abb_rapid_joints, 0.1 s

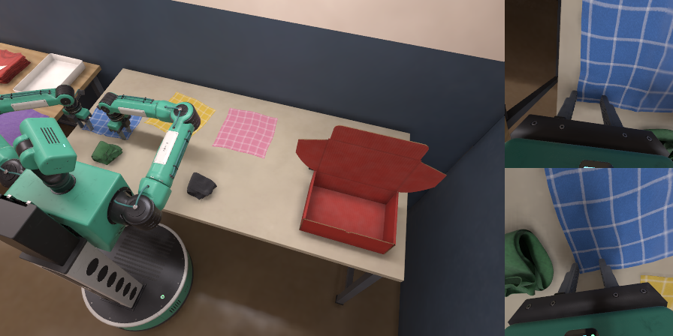R joints 100 2 -98 94 100 -82 1, 482 122 833, -1 0 -100, 100 0 -1, 39. L joints 112 68 -113 123 96 -84 53, 463 332 833, -1 0 -100, 0 -100 0, 45. Torso joints 464. Base. Camera -249 -738 2019, 52 15 -84, 30 -95 1
T_ROB_R: MoveAbsJ [100.1,2.4,-97.8,94.3,99.9,-81.8,0.5], vmax, fine, tool0;
T_ROB_R: g_MoveTo 39.4;
T_ROB_L: MoveAbsJ [112.4,68.1,-112.7,123.4,96.3,-84.4,53.2], vmax, fine, tool0;
T_ROB_L: g_MoveTo 45.1;
Set_torso [463.8];
Set_base [0.0,0.0,0.0];

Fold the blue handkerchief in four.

T_ROB_R: MoveAbsJ [101.5,2.6,-97.1,94.3,101.6,-82.5,0.2], vmax, fine, tool0;
T_ROB_L: MoveAbsJ [113.7,68.2,-111.9,123.4,97.7,-85.9,53.1], vmax, fine, tool0;
T_ROB_L: g_MoveTo 45.2;
Set_torso [462.9];
Set_base [0.1,0.1,0.0];
